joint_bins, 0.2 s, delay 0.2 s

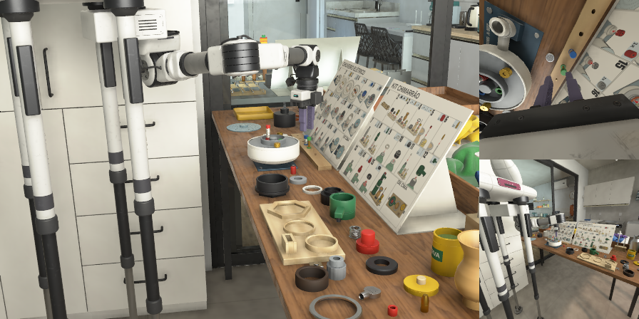R joints 77 99 -93 114 -83 84 105, 661 -157 88, -1 0 -100, 93 36 0, 26. Torso joints 612. Base. Camera -273 -1662 527, 40 87 -29, 90 -43 -3

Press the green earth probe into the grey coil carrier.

128 127 128 127 128 128 126 61 128 128 128 128
